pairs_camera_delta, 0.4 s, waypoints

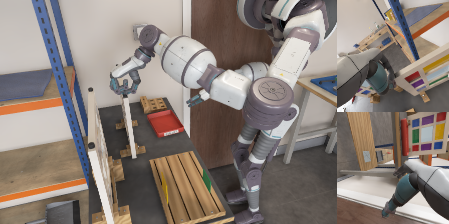R 192 -76 1616, -42 29 86, -78 36 -51, 119, tips 21 -14 152, 30 130 154, 6 130 154. L -172 -66 986, -2 85 52, 97 -12 23, 0, tips 23 -50 132, 28 -63 133, 9 -54 81. Base. Camera 774, -4 -85 -53

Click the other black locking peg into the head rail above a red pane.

R: position x=-3 y=+0 z=-1 thumb thumb_x=+0 thumb_y=+0 thumb_z=+0 index index_x=+0 index_y=+0 index_z=+0 middle middle_x=+0 middle_y=+0 middle_z=+0 | L: position x=+0 y=+8 z=+5 rotation rx=-0.2 ry=+0.4 rz=-0.5 grip=+1 thumb thumb_x=+5 thumb_y=-24 thumb_z=-14 index index_x=+5 index_y=+21 index_z=-14 middle middle_x=+0 middle_y=-1 middle_z=-3 | base forward=+0 left=+0 turn_left=+0.0
